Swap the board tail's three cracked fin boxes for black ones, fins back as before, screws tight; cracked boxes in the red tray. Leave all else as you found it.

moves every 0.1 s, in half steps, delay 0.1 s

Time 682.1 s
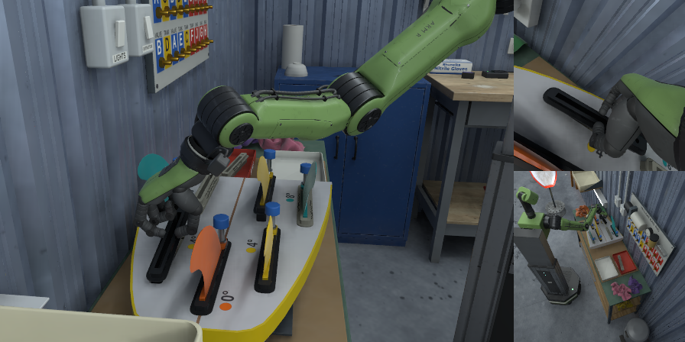C522 R468593408507599508401506509006t517532607i518561608m507545563r490543555e545548452

R500512500498500499500
R501512498
R501510498
R500508500
R500506500
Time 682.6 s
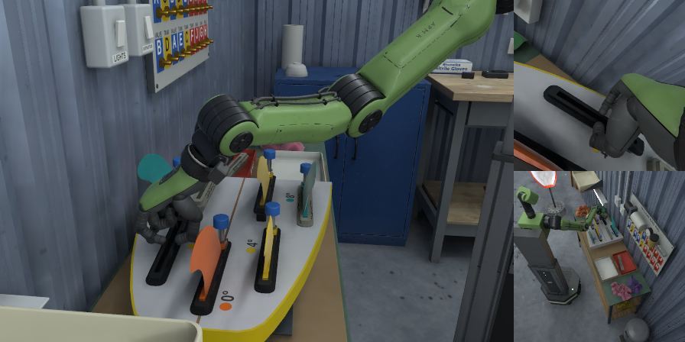C522 R468596407507599508401507509006t517532607i518561608m507545563r490543555e545549451

R500506500
R502510501
R501512503
R501510503
R500500500
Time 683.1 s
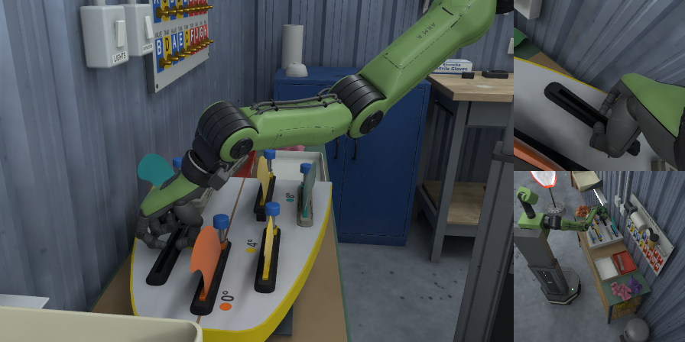C522 R468599408507599507401507508006t517532606i518561608m507545563r490543555e546549451

R500500500500500500500
R500500500
hold
hold
hold
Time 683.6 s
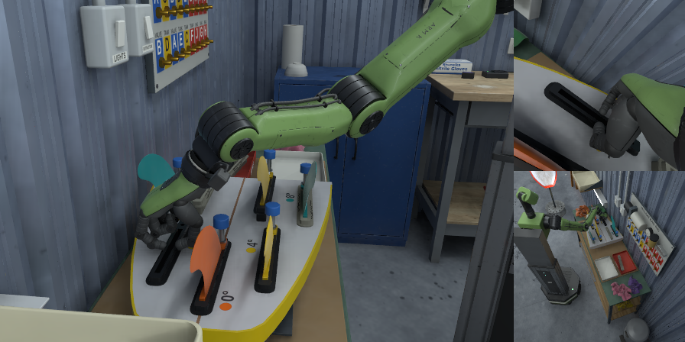C522 R468599408507600507401506508006t517532607i518561608m507545563r490543555e546549452

Rt501508497i502491495
Rt501503499i501496498
Rt500499500i500501500
Rt500498500i500502500
Rt500496501i500503500
Rt500496501i500504500
Rt500498500i499503500m500499502r500499502
Rm500499505r500498505
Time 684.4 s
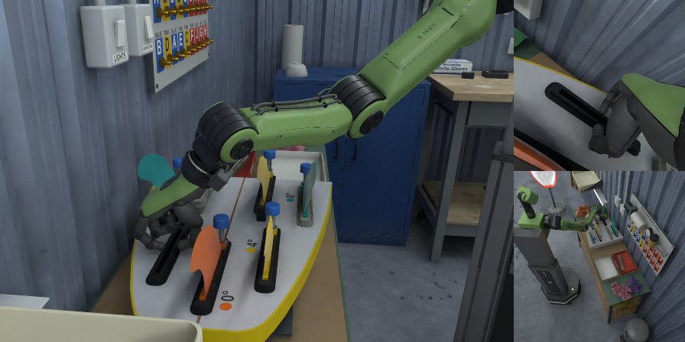C522 R468599408507599507401506508012t517528607i518565608m507545563r490543555e546549452

hold
Rm500500505r500499505
Rm500500505r500499505
hold
hold
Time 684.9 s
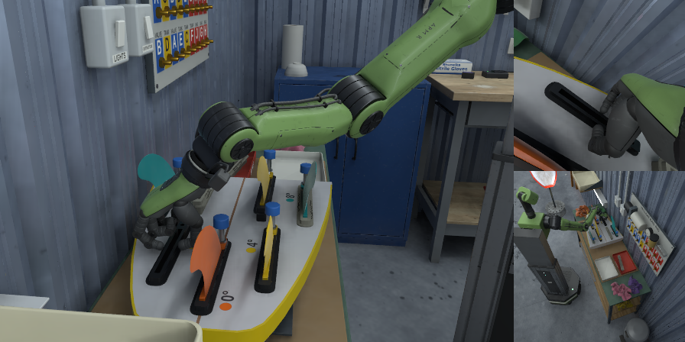C522 R468599408507599507401506508012t517528607i517566608m507544570r490541563e546549452

R500486500500502500500m500500502r500500501
R500470500r500500501
R500464500500504500500r500500501
R500468500501504498500r500500501
R501480498
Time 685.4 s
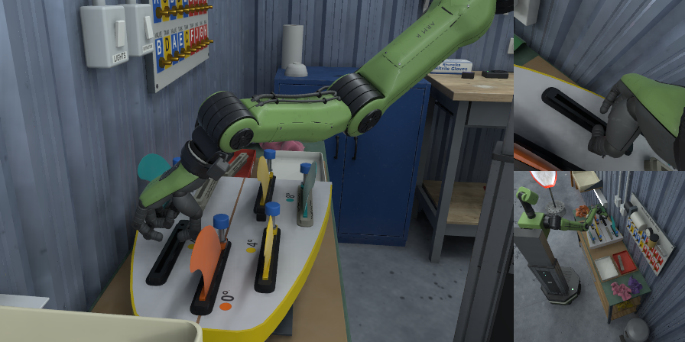C522 R468594408507599507401506510012t517528607i517566608m507544574r490540565e545548452

R501492498
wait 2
Rt501499501i500501502m499500501
Rt501494508i500509510m499501512
Rt501480516i499522516m498513534
Rt499468515i505533513m499544547
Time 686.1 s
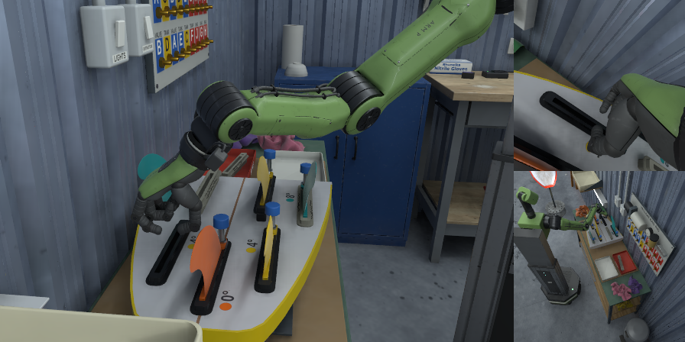C522 R468591408508599508401507511020t518523613i517573616m506544582r490540566e544547451

Rt499469507i506525505m501557535
Rt498482500i506511500m502545514
Rt498492498i503505498m502523501
hold
Rm500503500
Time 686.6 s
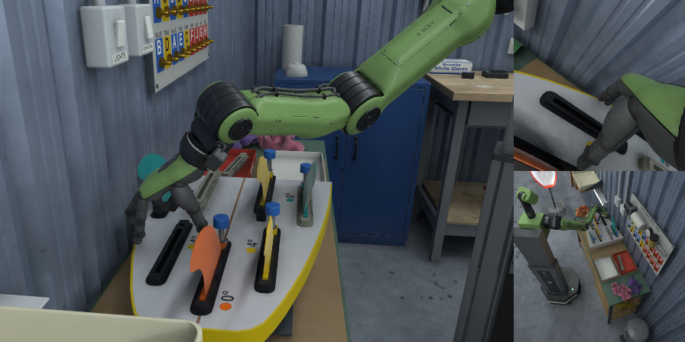C522 R468591408508599508401507511096t516489623i523602626m506603626r490540566e544547451

hold
Ri500504499
hold
hold
hold
hold
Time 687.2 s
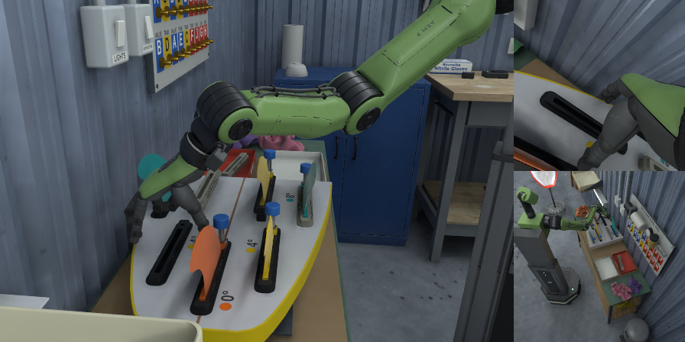C522 R468591408508599508401507511096t515488623i523606624m506606625r490540566e544547451

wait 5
R507474490499498502500t500506502i500495502m500498500
R515446476498496503500t500516502i500486501m500489500
R527422470498492503500t500516501i500487501m500489500
R542412468500490504500i500490500m500489500
R560414474502484504500t500508500i500490500m500488500
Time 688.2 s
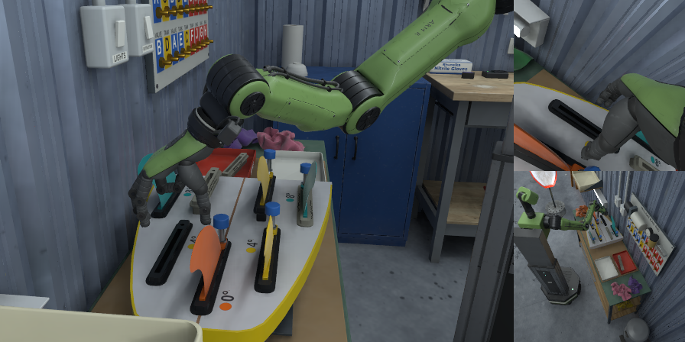C522 R472579403505600507400504507075t515504625i523592626m506596625r490540566e544547451

R572420480505480503500t500513500i500490500m500488500
R584428485505478503500t500513500i500491500m500488500
R588436490504476505500t500510500i500489500m500488500
R580448494504478505500t500498500i500500499m500498500
R563462495502482504500t500504499i500497499m500497499r500500499
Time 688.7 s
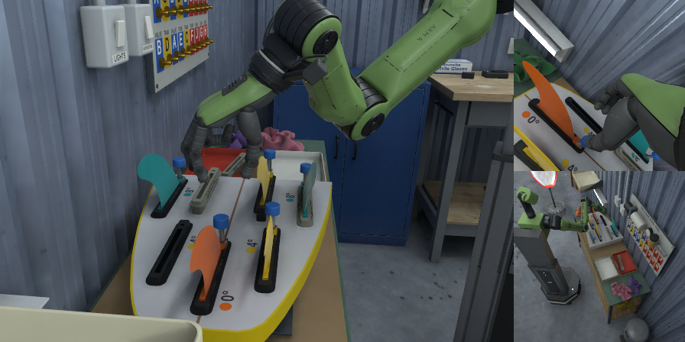C522 R493559399498599510401499488043t515518625i523576626m506577626r490540566e547550453

R537480495502490501500t500502500i500495500m500496500r500500501
Rt500504500i500495500m500495500
Rt500499500i500499500m500499500
Rt500508499i500497500m500497499r500500499
Rt500501500i501500500m500499500r500500499 B500500499
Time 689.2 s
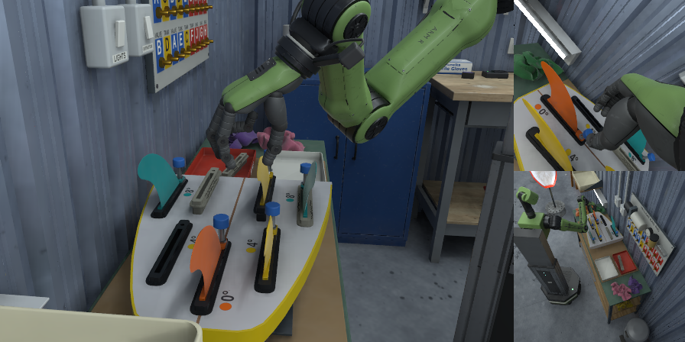C522 R499555399496599511402498482039t515520624i523573625m506574625r490540567e548552453

Rt500506499i500497500m500496500r500500499 B500500491
Rt500498500i500499500m500499500 B500500477
R499500502 B500500460
R500500504i500501500m500501500r500500501 B500500446
R500500504 B500500437
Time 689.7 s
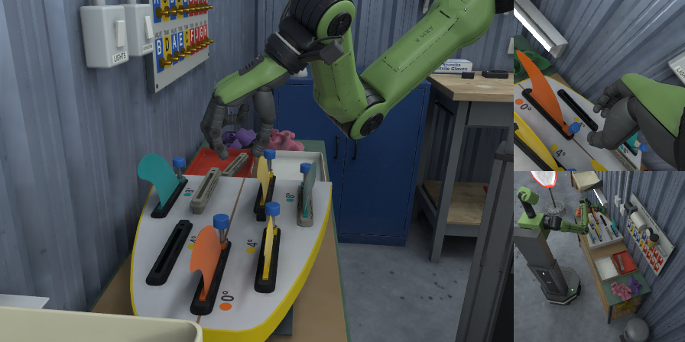C522 R493555415497599511400498493034t515522624i524571625m506571625r490540566e548552464

B500500431
B500500430
B500500433
B500500439
B500500450
